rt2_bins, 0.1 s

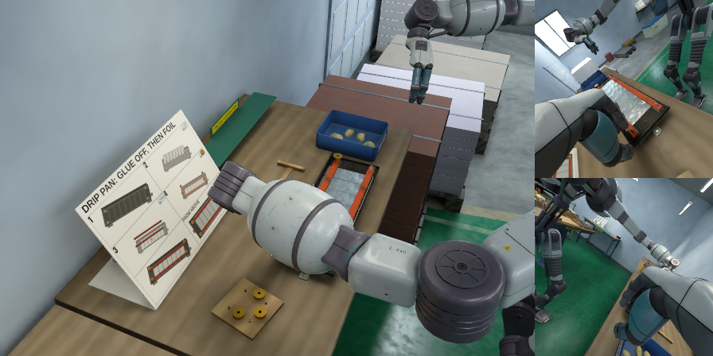R 547 -289 189, -6 27 -96, -17 94 28, 35, tips 21 31 153, 29 85 155, 6 86 155. L 730 360 109, 0 0 -100, 28 96 0, 32, tips 22 -32 153, 30 -85 155, 6 -84 155. Base. Camera 425 1113 962, 31 -71 -64, -92 -40 0

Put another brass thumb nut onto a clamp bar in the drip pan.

0 128 128 128 128 128 128 181 128 128 128 128 128 128 128 128 128 129 146 126 128 128 129 186 128 128 128 128 128 128 128 128 128 128 128 128
